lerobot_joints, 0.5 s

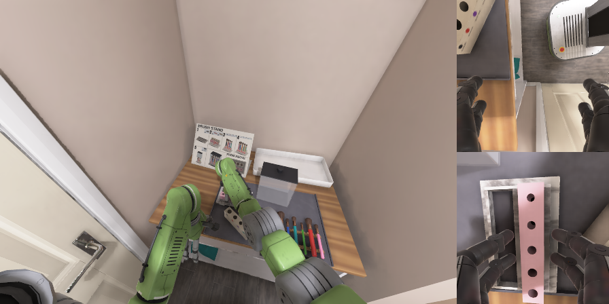R joints -25 42 19 30 134 110 0, 628 5 875, 7 -17 -98, -98 18 -10, 49, tips 18 -32 147, 18 33 147, -18 32 147, -18 -33 146. L joints -11 -56 94 80 117 155 115, 365 131 987, 3 -5 -100, -98 20 -4, 126, tips 18 74 147, 18 -74 147, -18 -74 147, -18 74 147. Torso joints 747. Base. Camera 119 6 1606, 78 5 -62, 6 -100 0
{"right_j1.pos": -24.9, "right_j2.pos": 41.8, "right_j3.pos": 19.1, "right_j4.pos": 29.5, "right_j5.pos": 133.6, "right_j6.pos": 110.3, "right_j7.pos": 0.2, "right_grip.pos": 39, "right_thumb_x.pos": 18.5, "right_thumb_y.pos": -32.2, "right_thumb_z.pos": 146.6, "right_index_x.pos": 18.4, "right_index_y.pos": 32.7, "right_index_z.pos": 147.0, "right_middle_x.pos": -18.4, "right_middle_y.pos": 32.1, "right_middle_z.pos": 147.0, "right_ring_x.pos": -18.4, "right_ring_y.pos": -32.5, "right_ring_z.pos": 146.5, "left_j1.pos": -11.2, "left_j2.pos": -55.5, "left_j3.pos": 93.8, "left_j4.pos": 79.5, "left_j5.pos": 116.7, "left_j6.pos": 154.9, "left_j7.pos": 114.7, "left_grip.pos": 100, "left_thumb_x.pos": 18.4, "left_thumb_y.pos": 74.0, "left_thumb_z.pos": 146.6, "left_index_x.pos": 18.4, "left_index_y.pos": -74.1, "left_index_z.pos": 146.5, "left_middle_x.pos": -18.4, "left_middle_y.pos": -74.1, "left_middle_z.pos": 146.5, "left_ring_x.pos": -18.4, "left_ring_y.pos": 74.1, "left_ring_z.pos": 146.5, "t1.pos": 747.1, "forward.pos": 0.0, "left.pos": 0.0, "turn_left.pos": 0.0}

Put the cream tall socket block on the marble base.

{"right_j1.pos": -24.5, "right_j2.pos": 29.7, "right_j3.pos": 33.9, "right_j4.pos": 36.7, "right_j5.pos": 127.8, "right_j6.pos": 124.0, "right_j7.pos": -3.9, "right_grip.pos": 39, "right_thumb_x.pos": 18.5, "right_thumb_y.pos": -32.3, "right_thumb_z.pos": 146.6, "right_index_x.pos": 18.4, "right_index_y.pos": 32.8, "right_index_z.pos": 147.0, "right_middle_x.pos": -18.4, "right_middle_y.pos": 32.7, "right_middle_z.pos": 146.9, "right_ring_x.pos": -18.4, "right_ring_y.pos": -32.6, "right_ring_z.pos": 146.4, "left_j1.pos": -11.2, "left_j2.pos": -55.6, "left_j3.pos": 93.8, "left_j4.pos": 79.6, "left_j5.pos": 116.6, "left_j6.pos": 154.9, "left_j7.pos": 114.7, "left_grip.pos": 100, "left_thumb_x.pos": 18.4, "left_thumb_y.pos": 74.0, "left_thumb_z.pos": 146.6, "left_index_x.pos": 18.4, "left_index_y.pos": -74.1, "left_index_z.pos": 146.5, "left_middle_x.pos": -18.4, "left_middle_y.pos": -74.1, "left_middle_z.pos": 146.5, "left_ring_x.pos": -18.4, "left_ring_y.pos": 74.1, "left_ring_z.pos": 146.5, "t1.pos": 747.1, "forward.pos": 0.1, "left.pos": 0.1, "turn_left.pos": 0.0}
